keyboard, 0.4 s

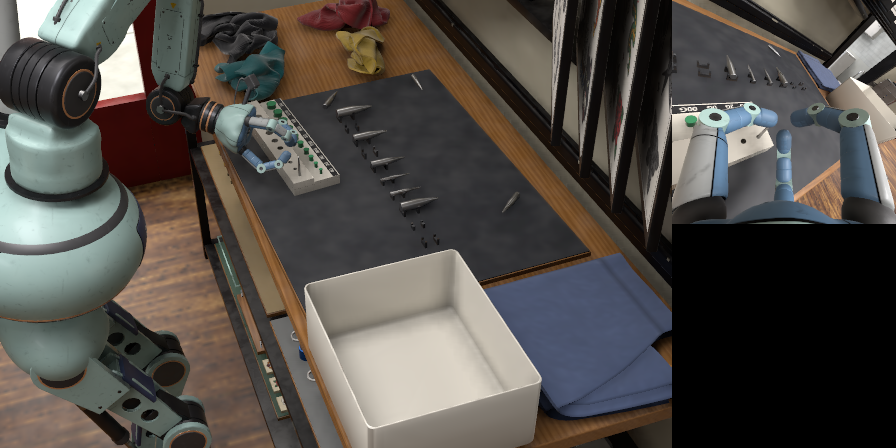R -115 1041 1551, 92 25 -29, -28 -7 -96, 18, tips 0 -17 133, 15 8 133, -15 8 133. Base. Camera 1151, -2 62 78, 100 3 0

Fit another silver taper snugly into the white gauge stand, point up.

> d11 r4 s1 i2 q3 j16
